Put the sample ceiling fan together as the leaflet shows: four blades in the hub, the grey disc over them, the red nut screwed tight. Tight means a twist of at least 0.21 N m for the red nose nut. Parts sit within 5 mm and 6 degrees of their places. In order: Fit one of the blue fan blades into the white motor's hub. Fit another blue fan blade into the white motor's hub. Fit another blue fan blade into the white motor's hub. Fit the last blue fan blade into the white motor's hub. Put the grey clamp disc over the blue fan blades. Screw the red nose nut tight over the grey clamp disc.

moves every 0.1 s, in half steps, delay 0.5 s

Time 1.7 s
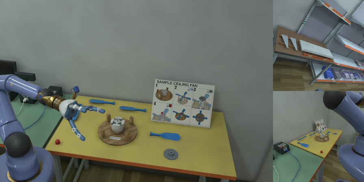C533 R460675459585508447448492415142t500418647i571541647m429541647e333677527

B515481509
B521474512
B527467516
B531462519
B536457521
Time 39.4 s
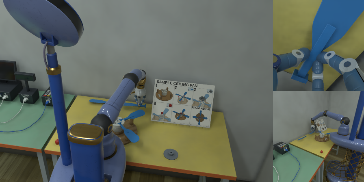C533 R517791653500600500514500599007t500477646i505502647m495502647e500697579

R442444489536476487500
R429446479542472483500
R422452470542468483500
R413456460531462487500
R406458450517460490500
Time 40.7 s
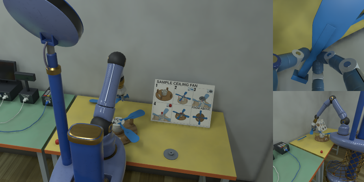C533 R478766637504590543454464581007t500477646i505502647m495502647e479650551

R462506393489500506500
R480514392485500505500
R503522398467500502500
R521530407452498500500
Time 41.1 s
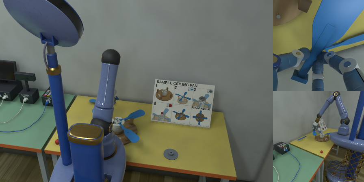C533 R463763618499591540441467574007t500477646i505502647m495502647e472643539

R533536431452498502500
R536538454460500503500
R530536475473500502500
R517532490487500501500
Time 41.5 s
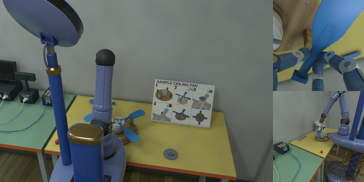C533 R457765591497596529442475577007t500477646i505502647m495502647e471639528

R508520497
hold
hold
hold
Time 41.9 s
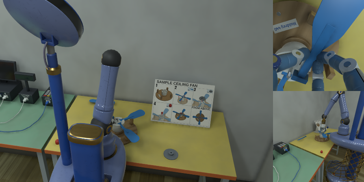C533 R464773580495600501441496581007t500477646i505502647m495502647e480643536

R499502502
R500506504
R500508504
R500508500
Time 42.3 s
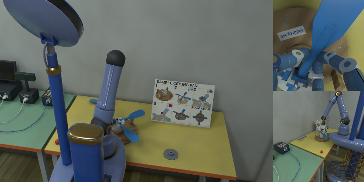C533 R464776579495600499441498581007t500477646i505502647m495502647e481644538

R499508497
R500508500
R500506500
R500504500
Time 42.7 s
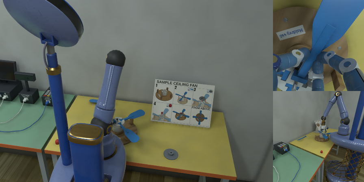C533 R464777580495600499441498581007t500477646i505502647m495502647e481645540

hold
hold
hold
hold
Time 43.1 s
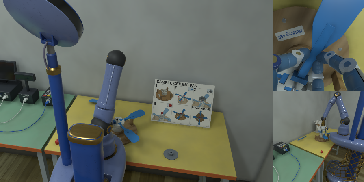C533 R464779580495600499441498581007t500477646i505502647m495502647e481646542

hold
R499500497
R499500497499500502500
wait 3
R498508499
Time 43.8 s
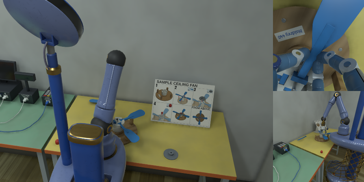C533 R464779580495600499441498581007t500477646i505502647m495502647e481646542

R498516499
R500516500
R499514497
R499508497
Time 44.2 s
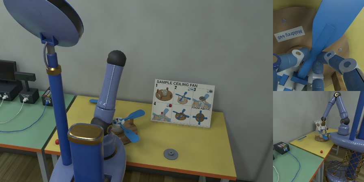C533 R464779580495600499441498581007t500477646i505502647m495502647e482646542

hold
hold
Rt500493499i503503500m497503500
Rt500495498
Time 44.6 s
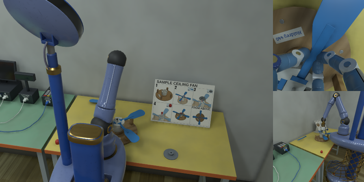C533 R464782580495600499441498581006t500477646i505502647m495502647e482647545

Rt500495498i503503500m497503500
Rt500491500i503502500m497502500
Rt500490502
Ri502501500
Rm498501500
Rt500499501m497502500
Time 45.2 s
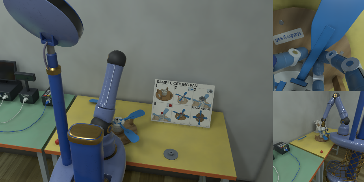C533 R464783579494600499441498581014t500472644i508504647m492504647e482648545

Rm496502500
Rm496502501
Rm496501502
Rm497500502
Rm499497501
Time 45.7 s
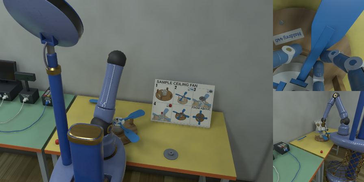C533 R464783579494600499441498581024t500462646i510506647m491506646e482648545

R502492501m501496501
R500480500m502494500
R500468500m502496499e505486472
R499462502500498500500m501500499e504484465
R501458509504492500500m500503499
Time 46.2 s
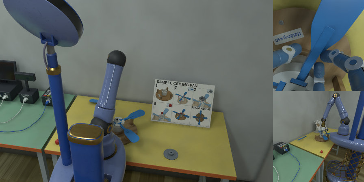C533 R464782579495600499441498581026t500462647i510506647m489508647e482647545

R500458522512482498500
R501460539524474495500
R504462554536468491500
R505466561542462487500
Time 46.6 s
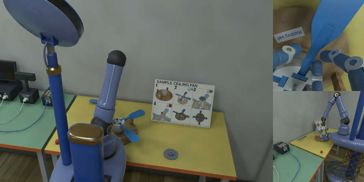C533 R464776580495600499441497581023t500462647i510506647m490502647e482645539

R506470565541458484500
R507472577529452482500
R509472584517448479500
R512474587510446476500
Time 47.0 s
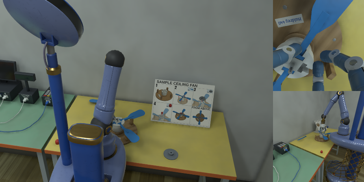C533 R465767588497599516427488567024t500462647i510506647m490505646e478641530

R512478585506444474500
R511484584504444474500
R509490584504444476500
R504498584504442476500
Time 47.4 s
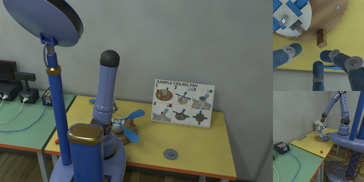C533 R466761605500593536407487534025t500462647i510506647m490506646e477640531

R501506581506444474500
R495516580506444474500
R490526578504444476500
R486538576504444476500
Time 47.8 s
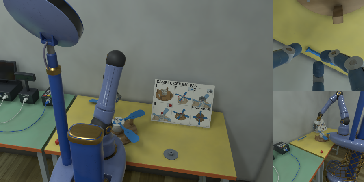C533 R468758621501592539400503497025t500462647i510506647m490506646e485646540

R481546572503444477500
R476554568494446482500
R477558562484448487500
R475560555474450494500
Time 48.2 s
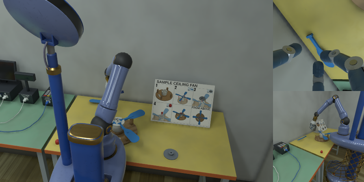C533 R468761641500591542416523451025t500462647i510506647m490506646e492656554

R473560549468452500500
R475564544469456502500
R478566537474460505500
R483560525484468502500
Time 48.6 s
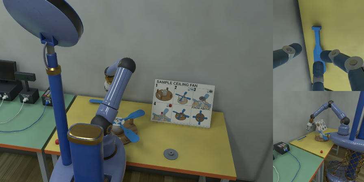C533 R464770654497592538442529424025t500462647i510506647m490506646e496674569

R490546513496478500500
R495526507500488500500
hold
hold
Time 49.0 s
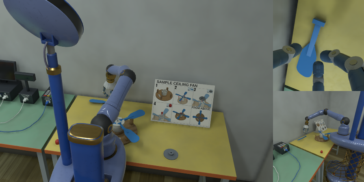C533 R458784664487598513473509404025t500462647i510506647m490506646e491702584

hold
hold
R500500500
R500508500501500498500
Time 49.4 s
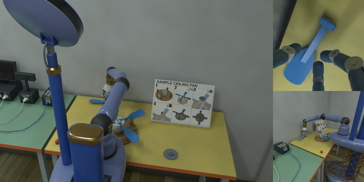C533 R456792667485599505487503401025t500462647i510506647m490506646e486710587

R500520500500500496500
R498526499498500495500
R500526500
R500524500501500498500
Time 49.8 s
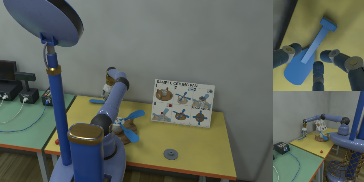C533 R456792667485599506486504401025t500462647i510506647m490506646e486710587

R500518500
R500512500
R500506500
hold
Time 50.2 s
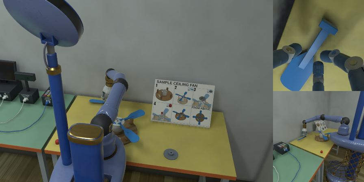C533 R456797667488599505487503401025t500462647i510506647m490506646e484713588

hold
Rt500503500i497499500m502499500
Rt500505500i495498500m504498500
Rt500505500i495497500m504498500
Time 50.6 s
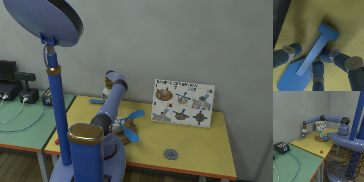C533 R456800667488599505487504401025t500462647i510506647m490506646e484714588

Rt500505500i495497500m505498500
Rt500505500m504498500
Rt500505500
Rt500505500
Rt500505500
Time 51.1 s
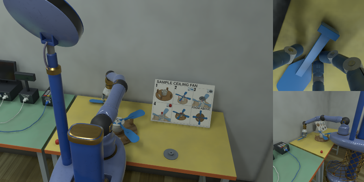C533 R456800667488599505487504401017t500467647i507504647m492504647e484714588

Rt500505500
Rt500501500i496498498m504499498
Rt500505498i489495494m511495494
Rt500511495i483491489m517491489
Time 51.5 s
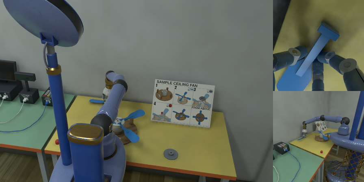C533 R456800667488599505487504401011t500473647i506503648m493503648e484714588

Rt500514494i479489485m521489486
R500498500m520490486
R500494500t500513495m520490486
R500488500
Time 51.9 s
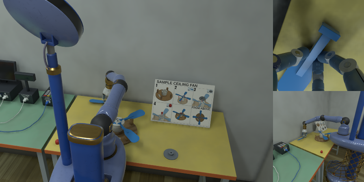C533 R456800667488599505487504401009t500475647i506503648m494503648e484714588

R500482500
R500474500
R500468500
R500466500
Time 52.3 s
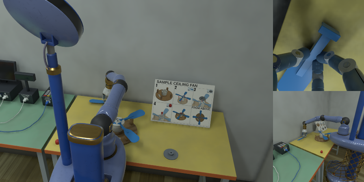C533 R456799667488599505487504401007t500477646i505502647m495502647e484714588

R501472498e506492500
R501480498
R500490500
hold
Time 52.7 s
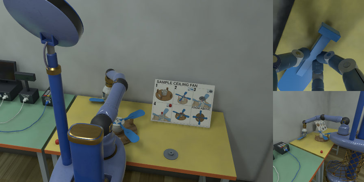C533 R456794667488599505487504401007t500477646i505502647m495502647e484711588

hold
hold
R508482490503506499500
R514464482507514499500
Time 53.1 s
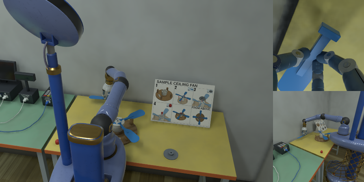C533 R456790667488599505487504401007t500477646i505502647m495502647e485709587

R522450468518522499500
R526446457529528497500
R529444445536534497500
R526446437537540500500
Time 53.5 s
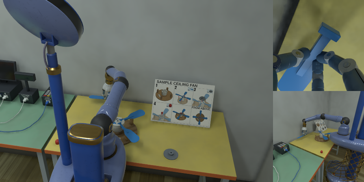C533 R457789666489599506485505401007t500477646i505502647m495502647e487707586

R523452423527544507500
R520460409516546513500
R514474398506548518500
R506488392496546520500
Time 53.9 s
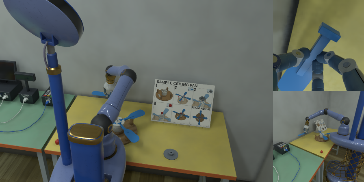C533 R463776657496595532462528412007t500477646i505502647m495502647e498683574

R502498390493536517500e477448441
R500506390490526513500e482458443
R500512394478512511500e520482456
R501516403465502512500
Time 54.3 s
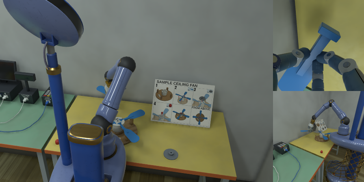C533 R467768639500590544435533432007t500477646i505502647m495502647e492658557

R502520421462498513500
R501520440469496513500
R499524461476496510500
R498526478487498505500
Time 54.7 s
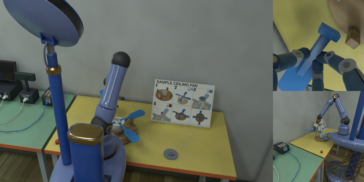C533 R468769613499594534420519444007t500477646i505502647m495502647e489649544

R499518491
R497506497497498501500
hold
R500498500
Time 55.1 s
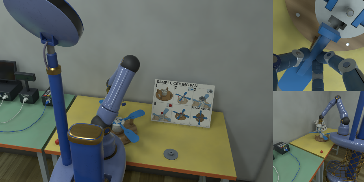C533 R468774601491598515420502441007t500477646i505502647m495502647e501653542

hold
R500500500
R501502503499502502500
R502504505497504501500
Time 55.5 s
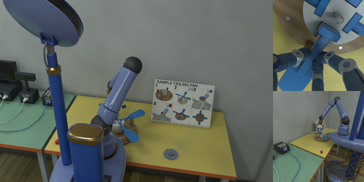C533 R468776600490599514420500440007t500477646i505502647m495502647e502654544

R501504503
R499504502500502500500
R500508500
R500510500
hold
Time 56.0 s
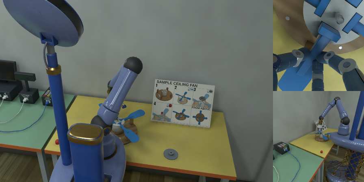C533 R468776600490599513420499441007t500477646i505502647m495502647e503655544

R500502500
hold
hold
hold
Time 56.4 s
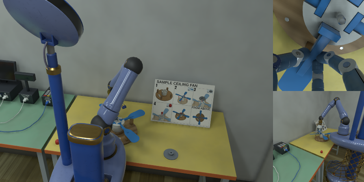C533 R468778600490599513419499442007t500477646i505502647m495502647e503656546

R500494500501498498500
R498490499503496499500
R498490499
R500492500
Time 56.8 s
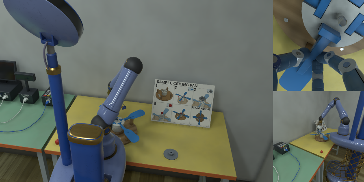C533 R468778601490599513419499442007t500477646i505502647m495502647e503656546

R500496500
hold
hold
hold
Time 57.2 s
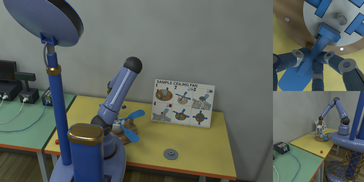C533 R468777601490599514420500440007t500477646i505502647m495502647e502655545

R501502498499498502500
R501504498
R500506500
R497508501
R500508500
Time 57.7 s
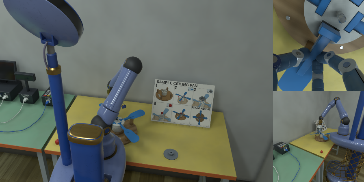C533 R468776601490599514420500440007t500477646i505502647m495502647e502655544

R501506498
R500504500
hold
hold
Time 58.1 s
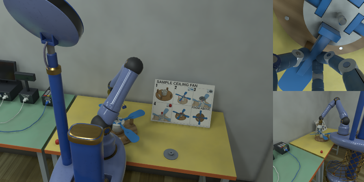C533 R468777600489599513420499440007t500477646i505502647m495502647e503656545

hold
R500506500
R500512500
R500514500
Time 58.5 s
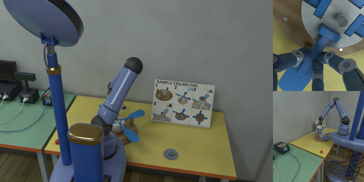C533 R468779600489599513420499440007t500477646i505502647m495502647e503656546

R501510498
hold
R500502500
hold
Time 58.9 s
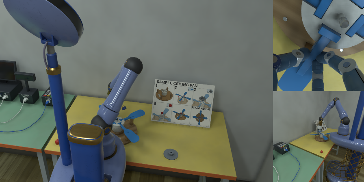C533 R468780600489599513420499440007t500477646i505502647m495502647e503657547

hold
Rt500494500i497499498m503500498
Rt500494499i503503500m497503500
Rt500495498
Rt500494499i503504500m497503500
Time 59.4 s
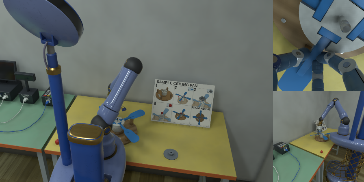C533 R468781600489599513420500440007t500477646i505502647m495502647e503657548

Rt500491501i503503500m498503500
Rt500493501i504503500m498502499
Rt500497501i504502500
Ri505500500
Ri506499500
